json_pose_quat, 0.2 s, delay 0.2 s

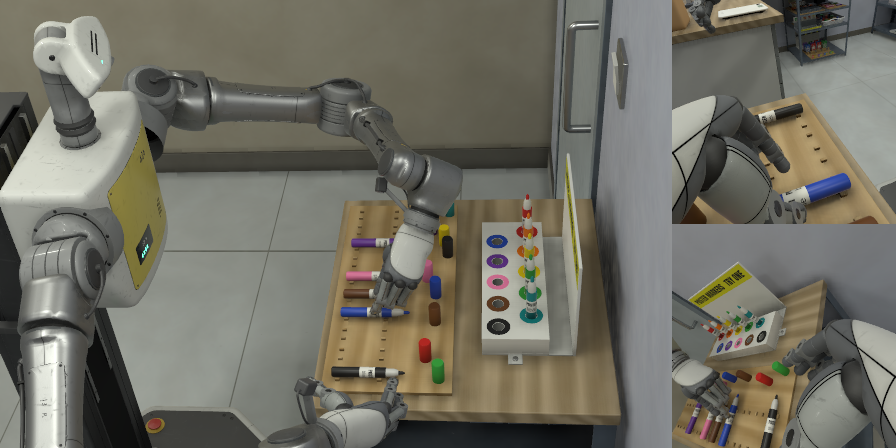R 522 -346 176, -27 91 -32, 93 16 -34, 104, tips 9 -10 133, 25 112 135, 6 113 135, -11 113 131. L 526 -33 51, -45 0 -89, 1 100 -1, 19, tips 14 -26 135, 17 -75 136, 7 -47 80, -10 -43 71. Base. Camera 708 -1314 1269, -14 77 -63, 99 10 -10
{"right": {"position": [0.522, -0.346, 0.176], "rotation": [0.524, -0.596, -0.552, -0.256], "gripper": 0.104, "thumb": [0.009, -0.010, 0.133], "index": [0.025, 0.112, 0.135], "middle": [0.006, 0.113, 0.135], "ring": [-0.011, 0.113, 0.131]}, "left": {"position": [0.526, -0.033, 0.051], "rotation": [0.231, -0.004, -0.973, 0.003], "gripper": 0.019, "thumb": [0.014, -0.026, 0.135], "index": [0.017, -0.075, 0.136], "middle": [0.007, -0.047, 0.080], "ring": [-0.010, -0.043, 0.071]}, "base": [0.000, 0.000, 0.000]}

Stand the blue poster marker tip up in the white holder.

{"right": {"position": [0.521, -0.346, 0.177], "middle": [0.007, 0.113, 0.135]}, "left": {"position": [0.525, -0.033, 0.049], "rotation": [0.233, -0.004, -0.972, 0.002], "thumb": [0.015, -0.026, 0.135], "index": [0.016, -0.075, 0.136]}}
